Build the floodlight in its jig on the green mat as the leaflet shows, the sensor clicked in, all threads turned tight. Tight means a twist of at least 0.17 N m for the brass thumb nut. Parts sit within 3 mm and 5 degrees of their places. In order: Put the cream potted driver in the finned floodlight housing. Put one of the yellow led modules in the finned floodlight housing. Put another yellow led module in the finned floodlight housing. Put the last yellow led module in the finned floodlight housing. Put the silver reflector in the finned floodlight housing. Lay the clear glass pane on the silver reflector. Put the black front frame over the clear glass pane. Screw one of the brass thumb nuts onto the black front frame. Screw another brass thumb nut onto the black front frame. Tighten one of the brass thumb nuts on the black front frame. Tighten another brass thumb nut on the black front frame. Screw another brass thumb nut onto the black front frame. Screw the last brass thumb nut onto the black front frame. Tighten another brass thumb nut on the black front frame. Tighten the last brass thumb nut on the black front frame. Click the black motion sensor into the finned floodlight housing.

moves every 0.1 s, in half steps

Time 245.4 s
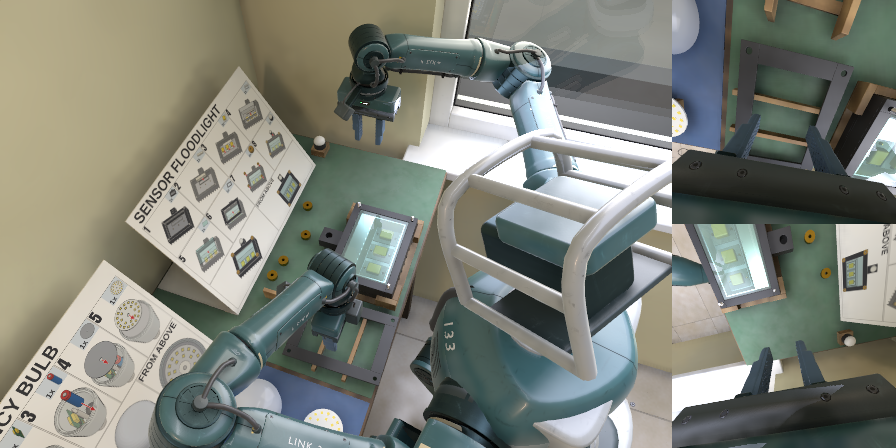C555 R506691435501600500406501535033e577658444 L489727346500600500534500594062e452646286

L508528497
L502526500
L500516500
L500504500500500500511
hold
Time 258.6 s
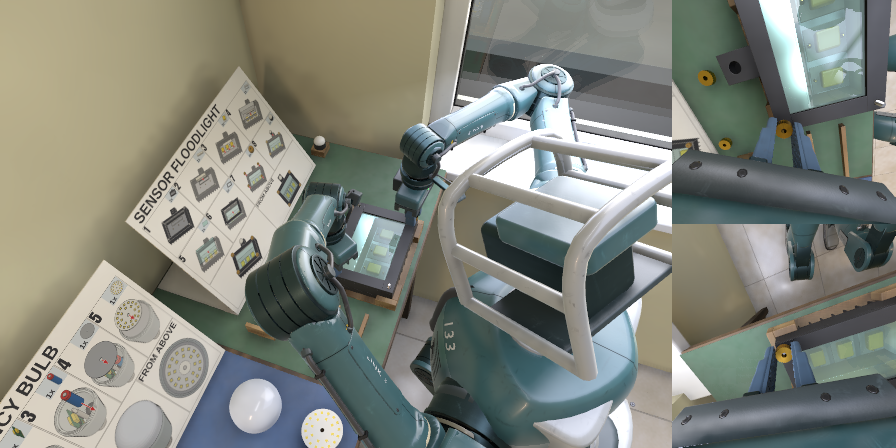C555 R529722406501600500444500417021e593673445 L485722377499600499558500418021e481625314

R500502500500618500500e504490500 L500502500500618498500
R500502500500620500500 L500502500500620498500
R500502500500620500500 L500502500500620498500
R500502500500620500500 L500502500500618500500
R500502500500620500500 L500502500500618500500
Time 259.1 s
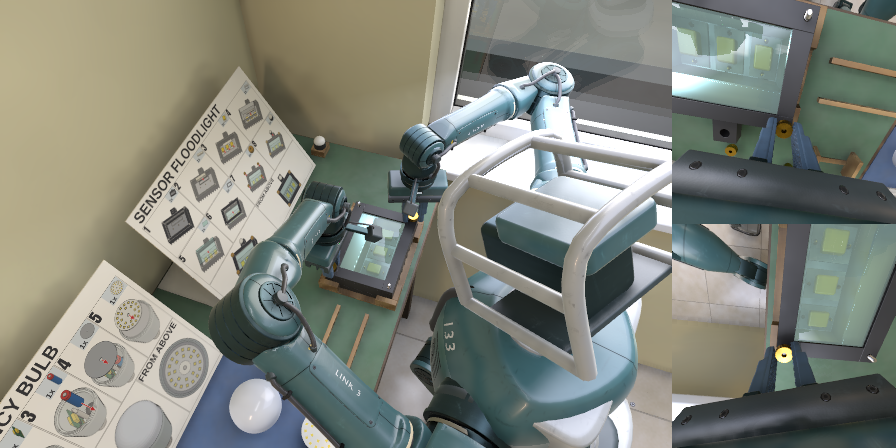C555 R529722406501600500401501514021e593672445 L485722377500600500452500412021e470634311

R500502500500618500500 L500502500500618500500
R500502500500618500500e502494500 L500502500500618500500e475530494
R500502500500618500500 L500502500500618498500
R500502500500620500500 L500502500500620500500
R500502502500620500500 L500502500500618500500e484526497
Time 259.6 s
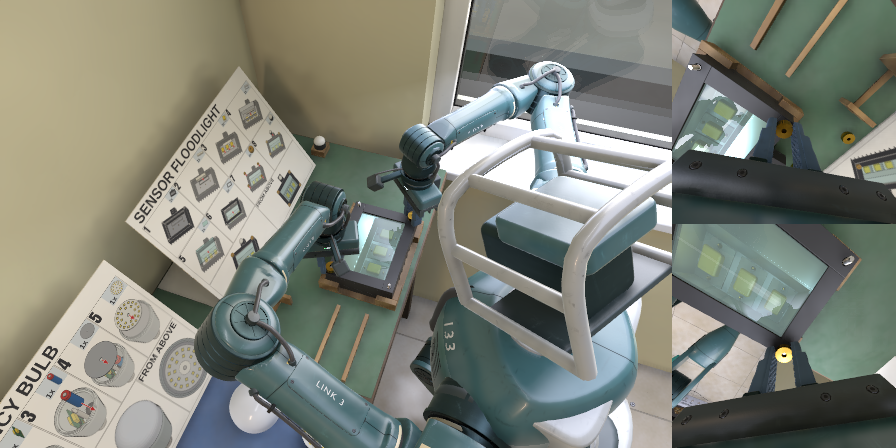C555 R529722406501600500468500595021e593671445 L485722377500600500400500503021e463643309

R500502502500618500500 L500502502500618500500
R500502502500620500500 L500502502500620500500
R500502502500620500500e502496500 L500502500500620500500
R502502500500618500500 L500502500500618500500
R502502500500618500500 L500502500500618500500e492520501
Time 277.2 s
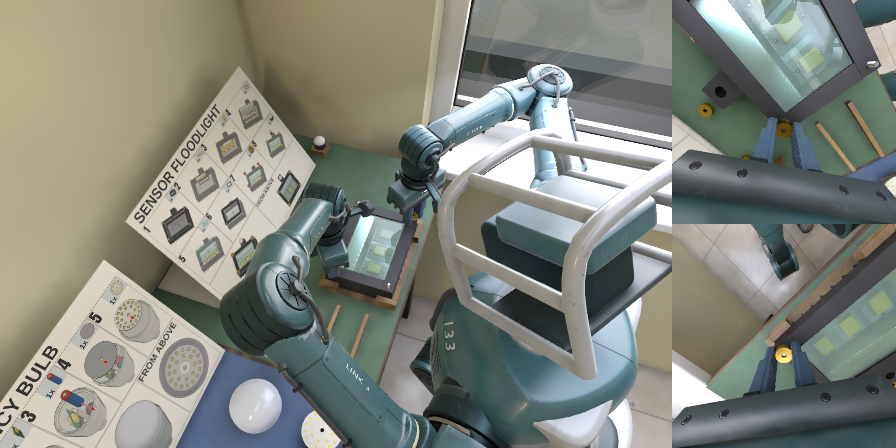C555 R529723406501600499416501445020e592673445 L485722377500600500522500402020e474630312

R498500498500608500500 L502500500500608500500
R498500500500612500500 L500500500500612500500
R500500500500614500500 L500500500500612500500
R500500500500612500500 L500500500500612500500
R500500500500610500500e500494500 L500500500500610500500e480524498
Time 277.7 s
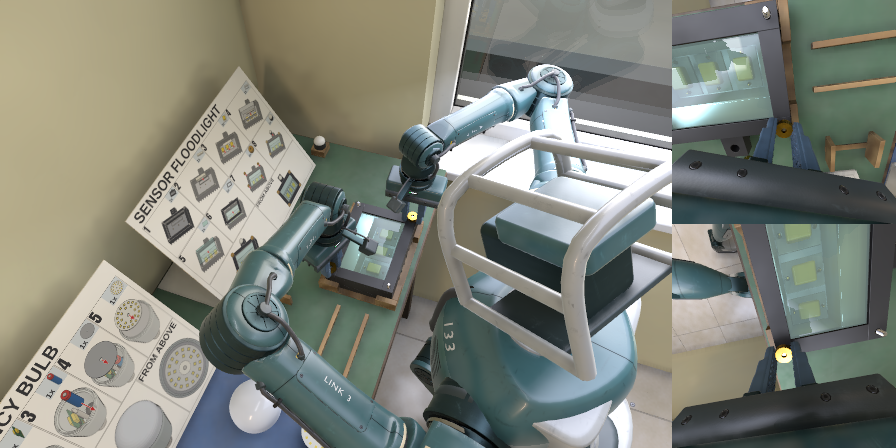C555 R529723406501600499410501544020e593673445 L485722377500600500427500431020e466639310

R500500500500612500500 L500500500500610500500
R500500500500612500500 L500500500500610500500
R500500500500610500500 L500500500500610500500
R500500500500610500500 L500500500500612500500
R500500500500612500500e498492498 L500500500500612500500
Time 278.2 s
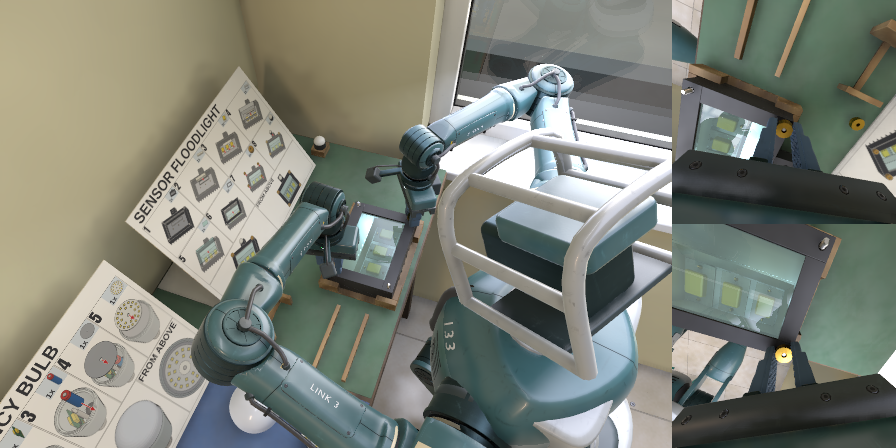C555 R528723406500600499492501600020e593673445 L485722377500600500404500528020e461646309

R500500500500612500500 L500500500500612500500
R500500500500610500500 L500500500500610500500e492520501
R500500500500610500500 L502500500500610500500
R500500500500610500500 L502500500500610500500
R500500498500610500500 L502500500500610500500e496514502
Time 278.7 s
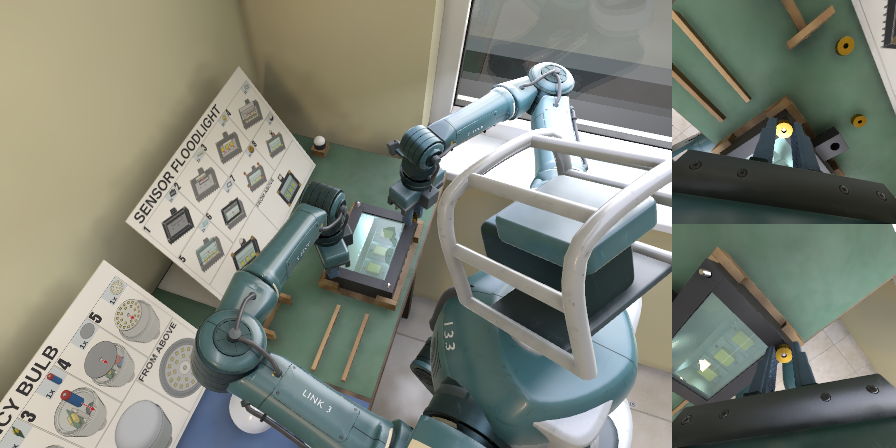C555 R529723407500600500581500558020e593672445 L485722377501600500474501597020e458652308

R500500498500608500500 L502500500500606500500
R500500498500590500500e498494500 L502500500500590500500
R500500498500568500500 L502500500500568500500
R500500498500538500500 L502500500500538500500
L502500500500514500500
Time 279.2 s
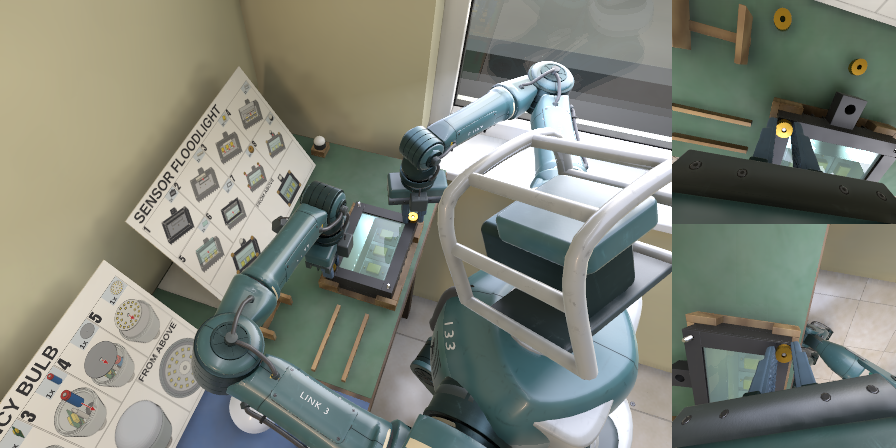C555 R529723406501600501600499502020e592671445 L485722377500600499534501594020e457655308

hold
hold
R500500500500502500510 L502500500500502500510
hold
hold
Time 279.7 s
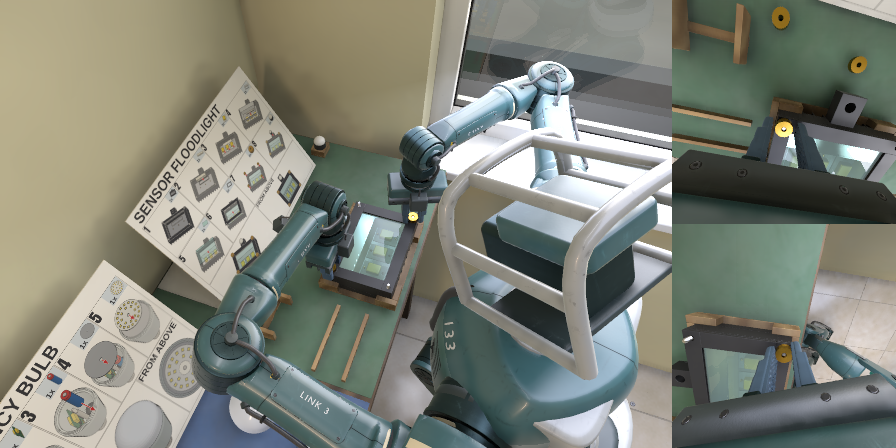C555 R529723406501600501600499501020e592671445 L486722377500600499535500594030e457655309

hold
hold
hold
R498494502 L498496500500496500500
R498472502 L490478501500484500500
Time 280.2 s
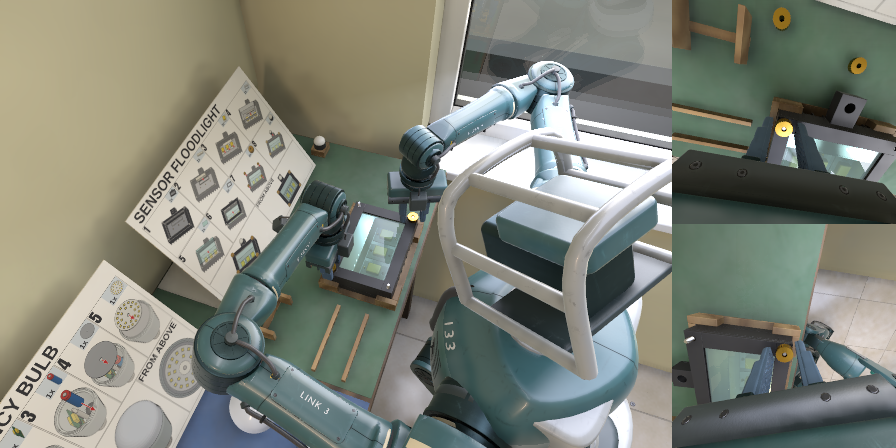C555 R529722407501600500600499501030e592671445 L485722377500600499532501595030e457655309

R492450505 L478464504500464500500
R471436516 L452470506500434500500
R452434528498500500500 L428486506500408500500
R448460530 L416500507500398500500
R456488528 L416510509500396500500
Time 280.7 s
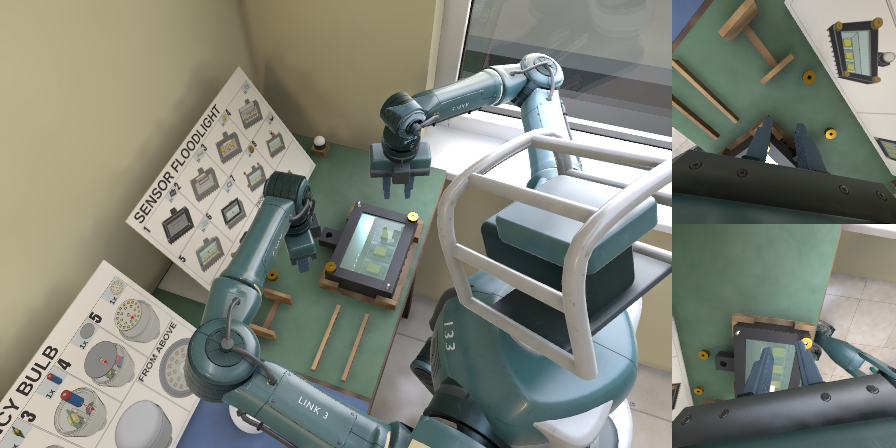C555 R519708412501600500600499501030e586666445 L469717378500600499460501592030e456652305

R475502516 L418524509500394500500e498506498
Re496492498 L426532508500398500500e500508504
R500500500 L446538504500412502500
L468540503500432502500
L486526501500462500500
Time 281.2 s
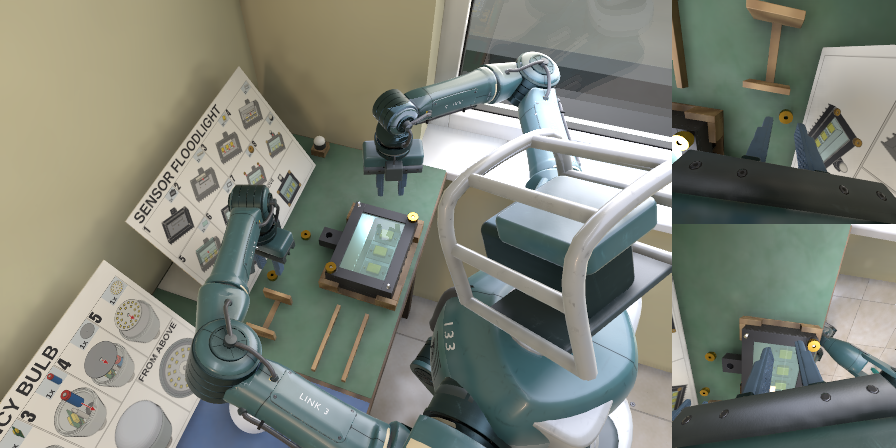C555 R517708414501600500600499501030e584665445 L454726380500600499407501536030e456655306

hold
hold
hold
hold
L498518500
L498536500
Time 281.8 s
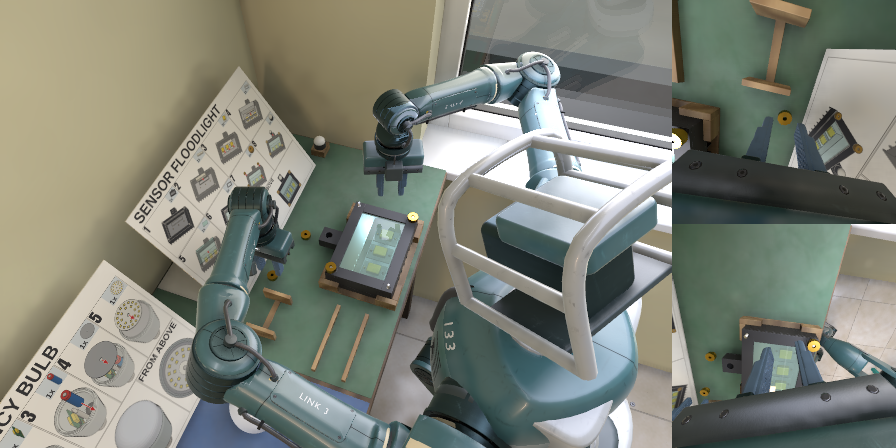C555 R517708414501600500600499501030e584665445 L454728380501600499406501534030e456656307

L498542500
L500536500
L500520500
hold
hold
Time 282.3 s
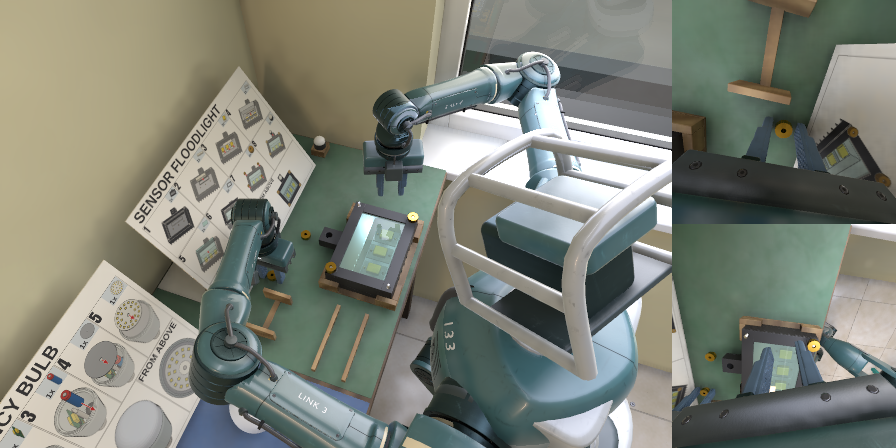C555 R517708414501600500600499501030e584665445 L454735380501600499406501534030e455660308

L500500500500500502487
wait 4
L500500500500500500496
hold
hold
L502474500500488500500
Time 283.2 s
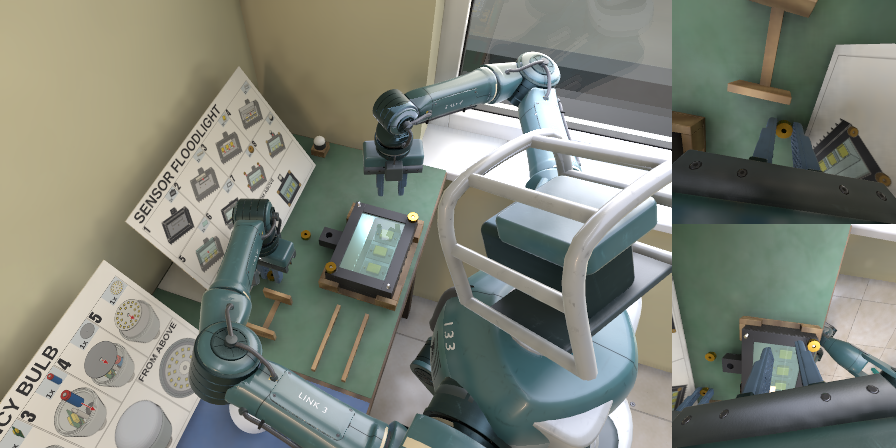C555 R517708414501600500600499501030e584665445 L454735379500600499406500533021e455660308

L508446499500470500500
L530432496500440500500
L555434489500414498500e515438491
L575444486500400500500
L585456485500396500500
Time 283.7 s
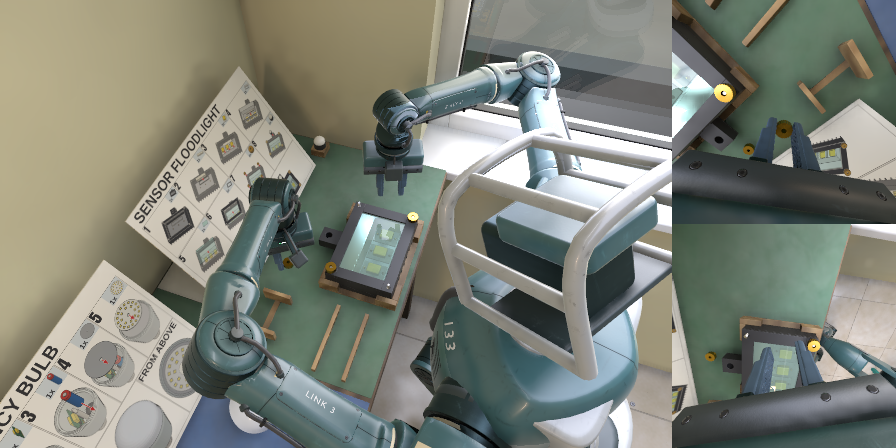C555 R517708414501600500600499501030e584665445 L467718377500600499406499465021e458647305

L591468485500396500500
R496498498500496500500 L593476484500396498500
R478490496500470500500 L593482482500394498500e545442508
R453482492500440500500 L595486482500394498500e553438512
R429490488500414500500 L595490484500394498500
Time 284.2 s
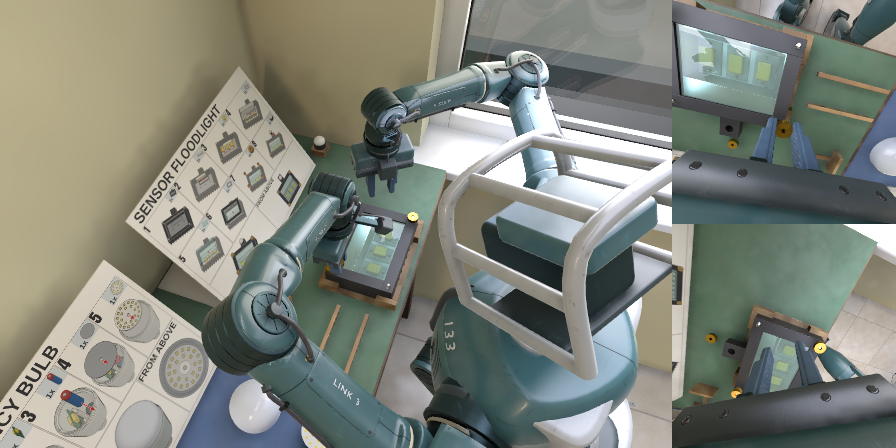C555 R510706412501600500595499531030e578664445 L492712373500600500476500403021e469631306

R412504485500396500500 L595496484500396498500
R408516483500390500500 L595504484500396500500
R408522483500388502500 L591512485500398500500
R410530483500386502500 L567526488500416498500
R410536485500386502500 L542534493500440498500
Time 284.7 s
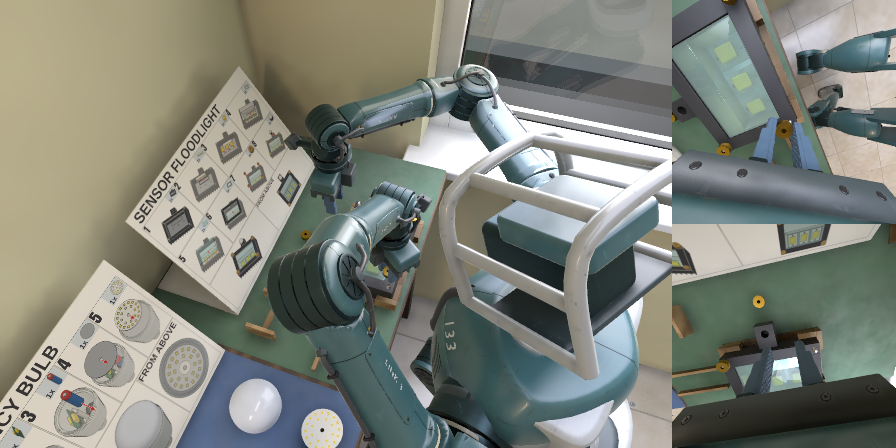C555 R486712408502600500522500598030e555667440 L514716370500600500558500419021e489618312

R415548487500388502500e429516468 L518522497500468498500
R427556488500390502500
R447562490500400502500 L500500500500498500500
R467558495500418502500
R484538499500452502500
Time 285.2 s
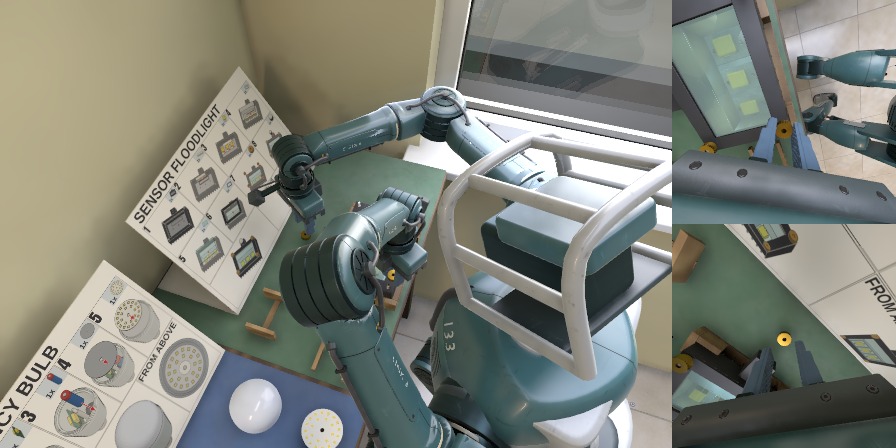C555 R471726405501600500438501579030e541673433 L516718369500600500566500425021e492618314

hold
R500502500500498500500
hold
hold
R500518500
R502536500
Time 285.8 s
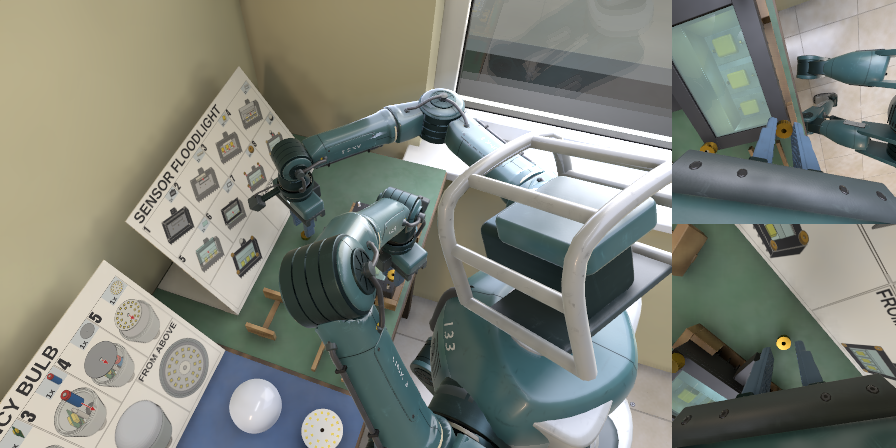C555 R471728405501600500436501577030e540675433 L516718369500600500566500425021e492618314

R502540500
R500534500
R498520500
hold
hold
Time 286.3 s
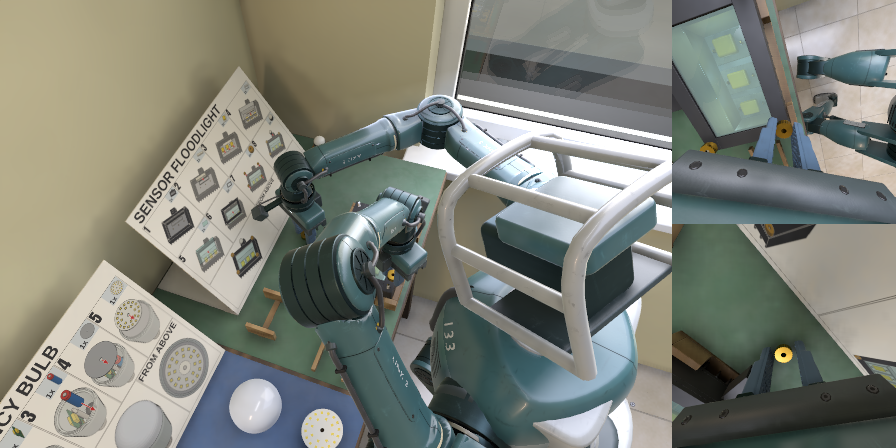C555 R471736405501600500436501577030e540678433 L516718369500600500566500425021e492618314

R502498500500500502487
hold
R500500500500500500500
hold
hold
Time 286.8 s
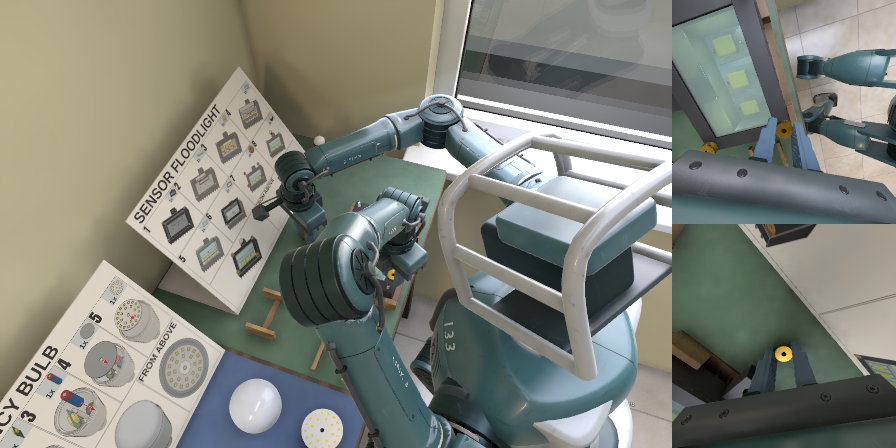C555 R471736405501600500436500577021e541678433 L516718369500600500566500425021e492618314

R500500500500500500496
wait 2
R502478500500482500500
R504454502500460500500
R517442509500430500500
R529444516500404500500
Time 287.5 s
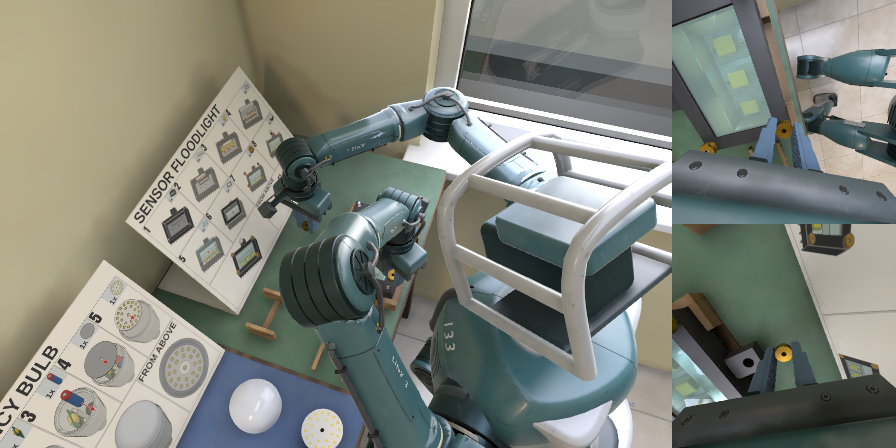C555 R474726407501600500412501547021e542674434 L516718369500600500566500425021e492618314

R544452522500392500500
R550460526500390500500
R556470527500390498500
R559476529500390498500e556488524
R561484531500390500500
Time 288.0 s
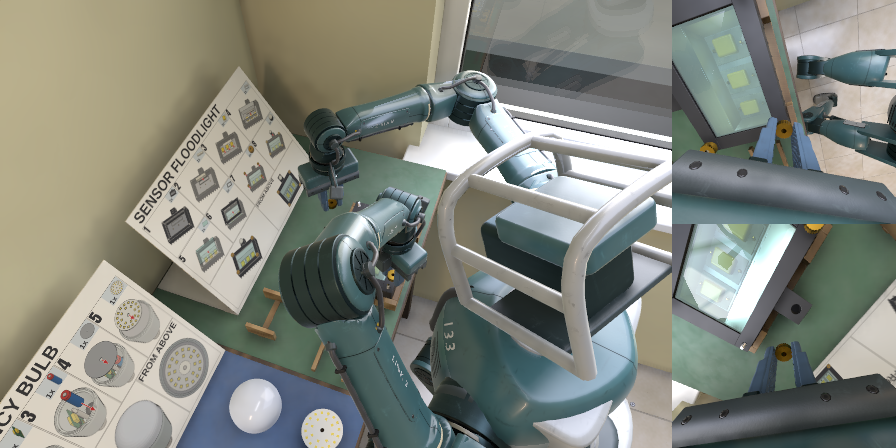C555 R488717414501600500414500449021e555671441 L516718369500600500566500425021e492618314

R561494531500392500500
R550506524502406500500
R536516517502424498500
R519514510500456498500
R506504503500484500500
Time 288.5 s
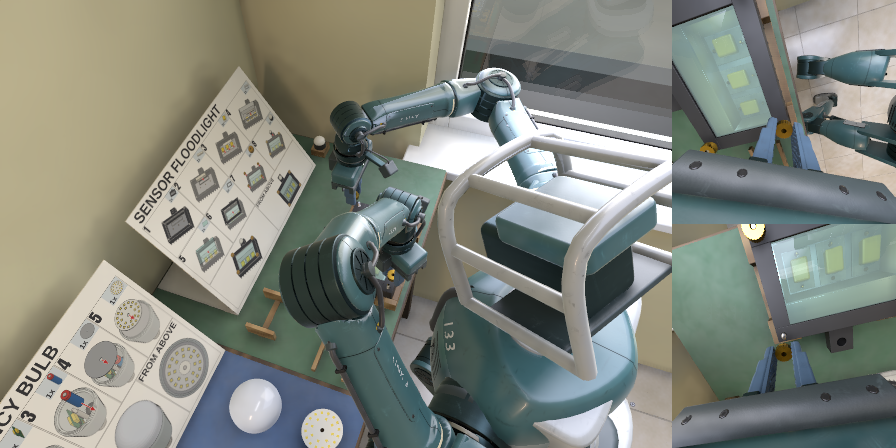C555 R498719419501600500464500407021e568673444 L516718369500600500566500425021e492618314

hold
R498500500500500500500
hold
hold
R502500498
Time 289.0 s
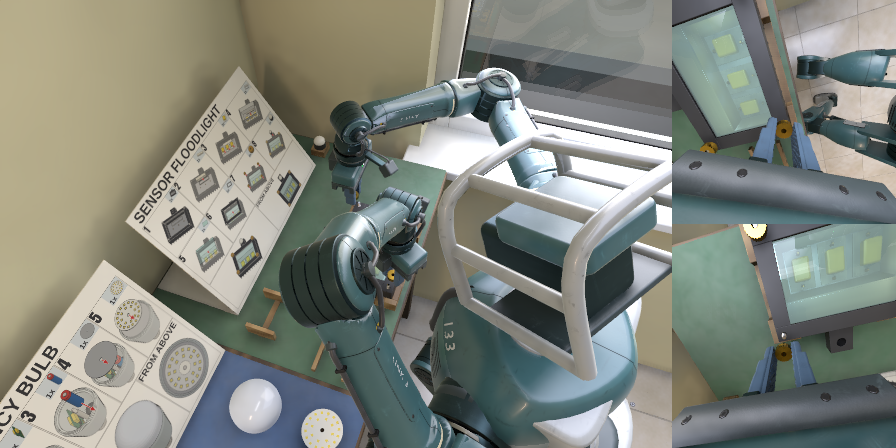C555 R498719419501600500464500407021e568673444 L516718369500600500566500425021e492618314

R504500496 L498500496
R508500495 L493500493
R510500495 L493500491
R509502493 L493502491
R509502493 L493502491
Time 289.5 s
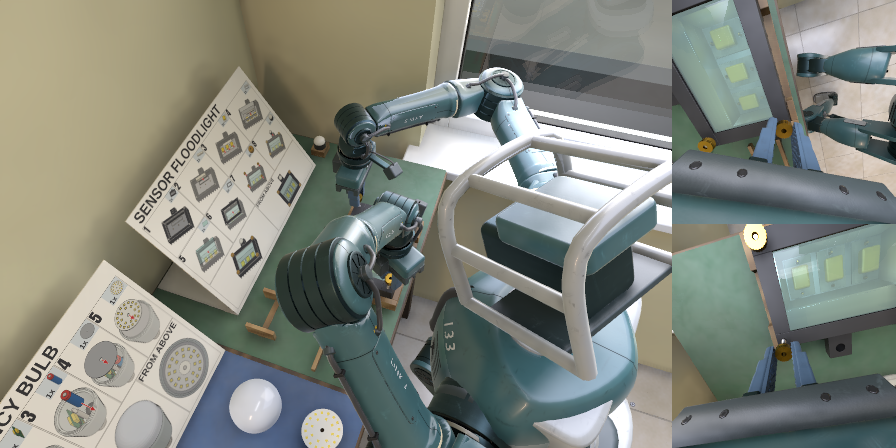C555 R500719417501600500464500407021e569673445 L514718367500600500566500425021e491617312

R508502495 L493502493
hold
R500504498 L500504500
R500508500 L500508500
R500510500 L500510500
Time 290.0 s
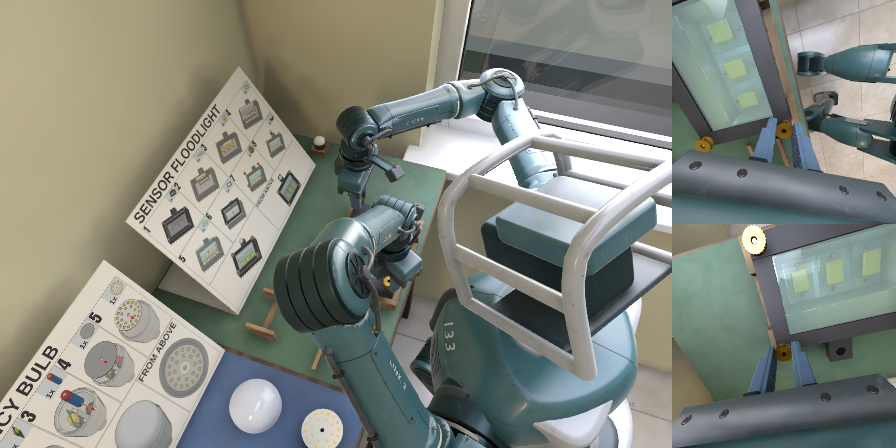C555 R501720417501600500464500407021e570673445 L513719367500600500566500425021e490617312

R500512500 L500510500
R500512500 L500512500
hold
hold
hold
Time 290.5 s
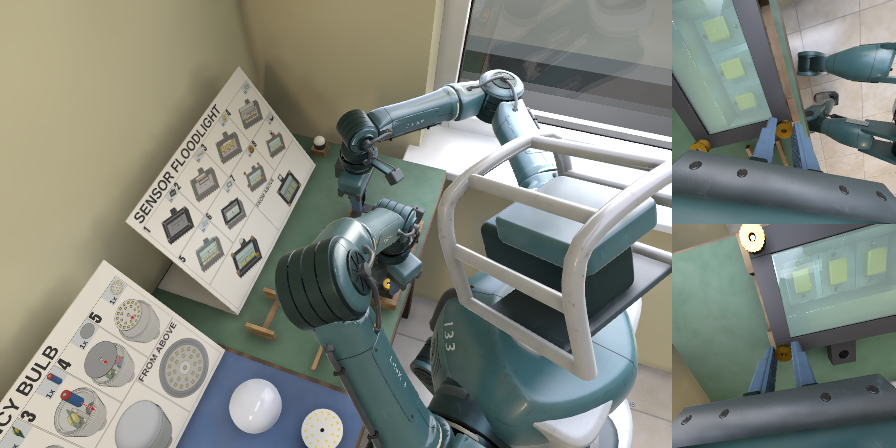C555 R501722417501600500464500407021e570674445 L514721366500600500566500425021e491618313

R500502500500550500504 L500502500500550500504
R500502500500598500500e502494500 L500502500500598500500
R500502500500616500500 L500504500500616500500
R500502500500618500500 L500504500500618500500
R500502500498618500500 L500504500500618500500
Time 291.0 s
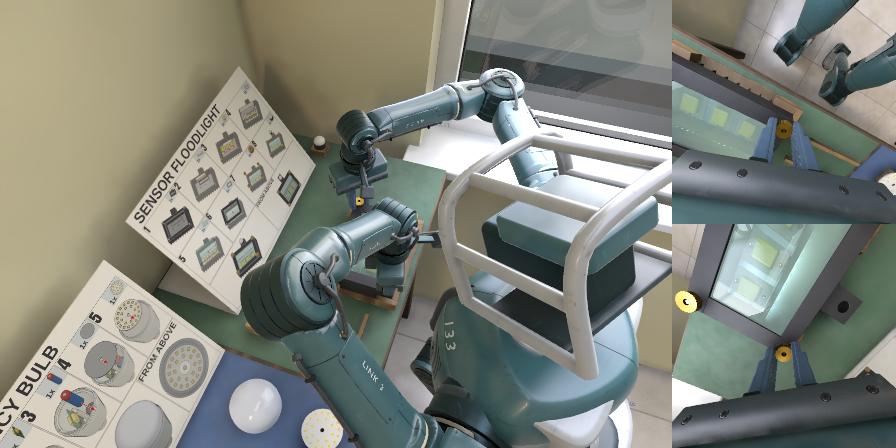C555 R501722417501600500404501471021e570673445 L513721366500600500481500402021e481625313

R500502500498616500500 L500504500500616500500
R500502500500616500500e500494500 L500504500500616500500e478524500
R500502500500618500500 L498504500500618498500e466540501
R500502500500618500500 L498504500500618500500
R500502500500618500500 L498504500500616500500
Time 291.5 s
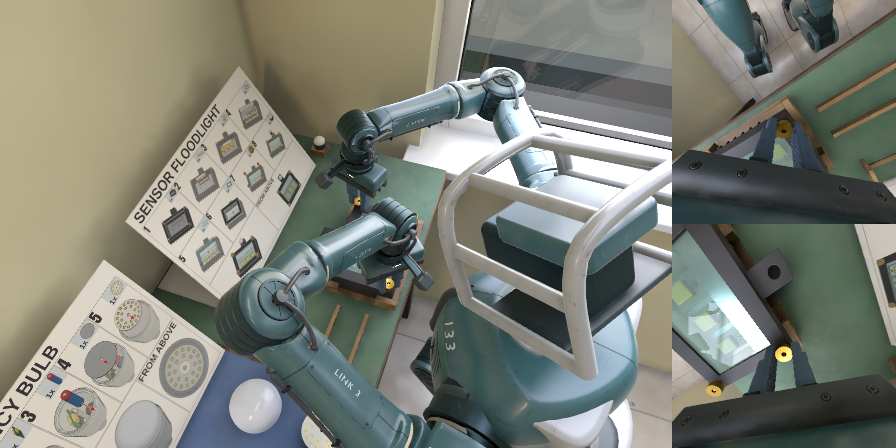C555 R501722417501600500430501572021e570673445 L513721366500600500404500472021e471635313

R500502500500616500500 L498504500500616500500
R500502500500616500500 L498504500500618500500
R500502500500618500500 L498504502500618500500
R500502500500618500500e502492500 L498504502500618500500
R500502500500618500500 L498504502500618500500e488528503
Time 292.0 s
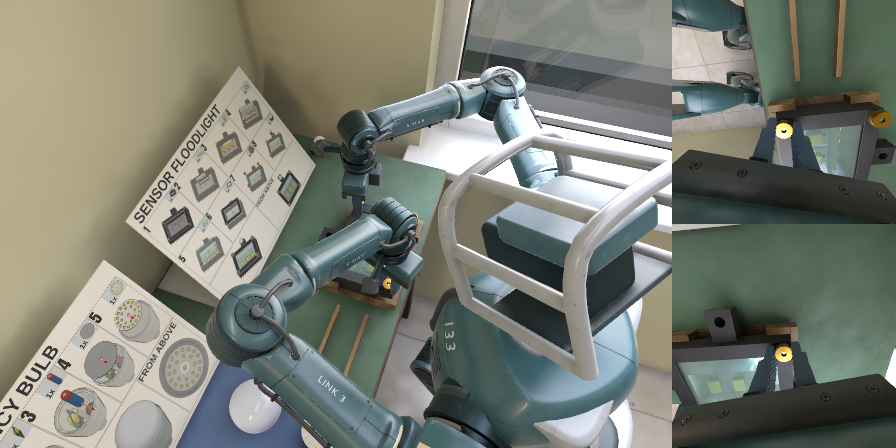C555 R501722417501600500531500595021e570672445 L513722366500600500431500572021e465645314

R500502500500618500500 L500504502500618500500
R500502500500616500500 L500504502500616500500
R500502500500616500500 L500504502500616500500
R500502500500618500500 L500504502500618500500
R500502500498618500500 L500504502500618500500e494520502
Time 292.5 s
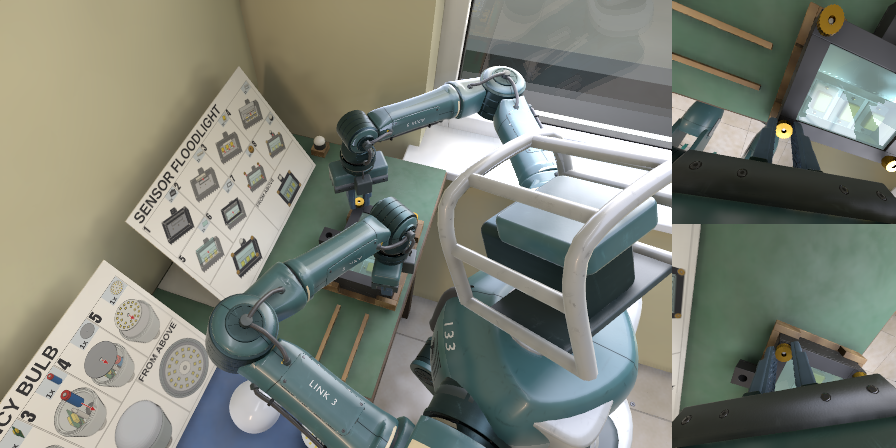C555 R501722417501600500599499516021e570672445 L513722366500600500532500595021e462652314

R500502500498616500500 L500504502500616500500
R500502500500618500500e502490500 L500504502500618500500
R500502500500618500500 L500504502500618500500
R500502500500610500500 L500504502500610500500
R500502500500568500500 L500504502500568500500
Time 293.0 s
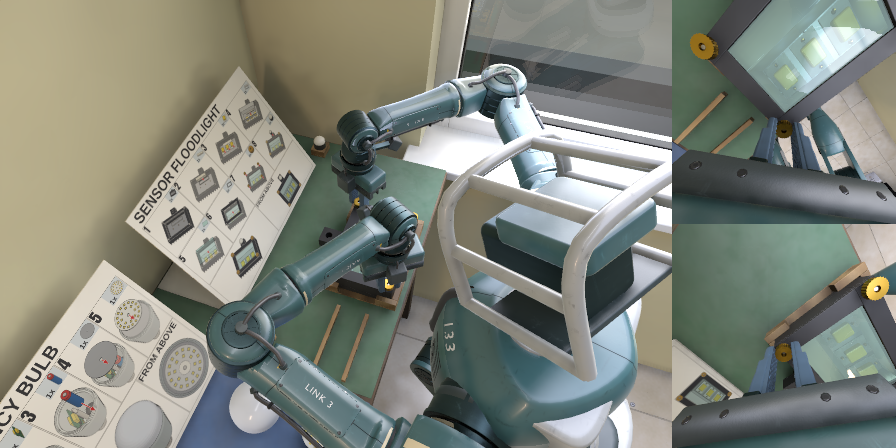C555 R501722417501600500565500424021e570671445 L513722366500600500598500522021e460658314

R500502500500526500500 L500504502500526500500
hold
hold
L500500500500500500500
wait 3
R500502500500500500510 L500500500500500500510
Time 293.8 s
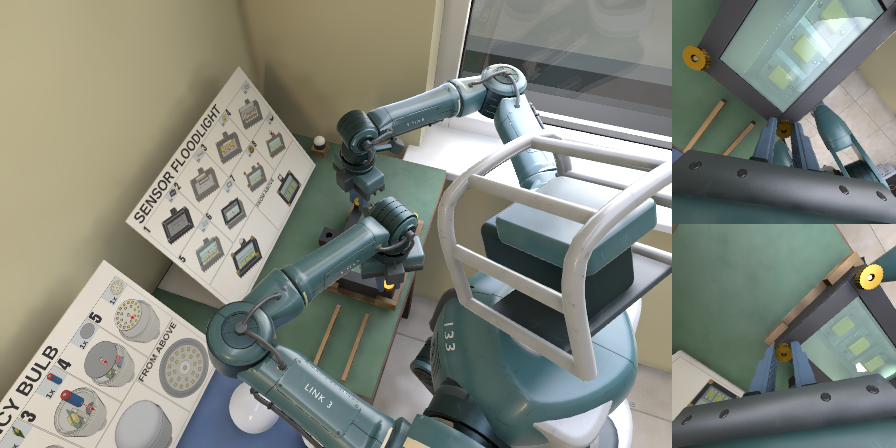C555 R501722417501600500561500420021e570671445 L513722366500600500599500516021e460658314

hold
hold
hold
R500500500500496500500 L500500500500496500500
R500500500500460500500 L500502500500460500500
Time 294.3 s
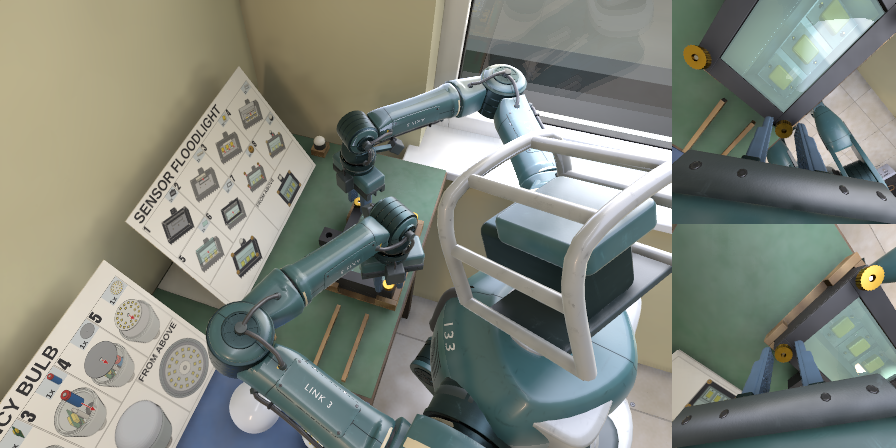C555 R501723417501600500564499423031e570671445 L513722366500600500598500521031e460658314

R500500500500416500500 L500504502500416500500
R500500502500392500500 L500502500500392500500
R500500502500388500500 L500500500500386500500
R500500500500386500500 L500500500500384500500e506476498
R500500500500384500500 L500500500500384500500
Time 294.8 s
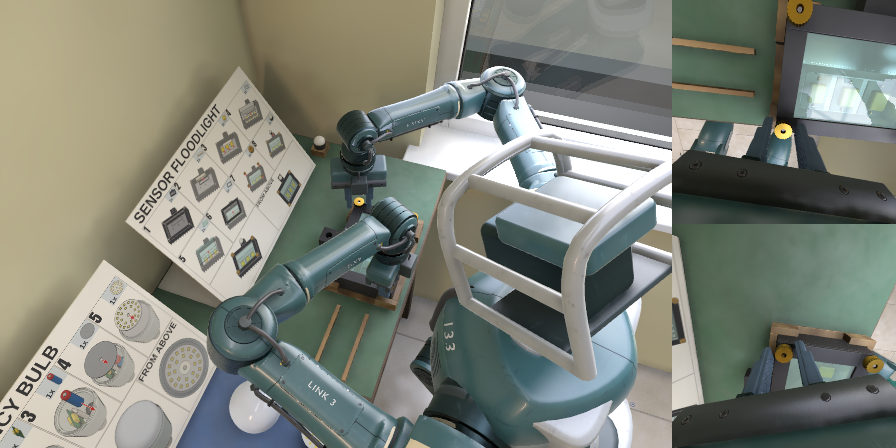C555 R501723417501600500599499513031e570672445 L513722367500600500534500594031e461654314

R500500500500384500500e500498500 L498498500500384500500
R500500500500386500500 L500500500500386500500
R500498500500386500500 L500500500500386500500
R500500500500386500500 L500500500500386500500e512470497
R500500500500384500500 L500500498500386500500
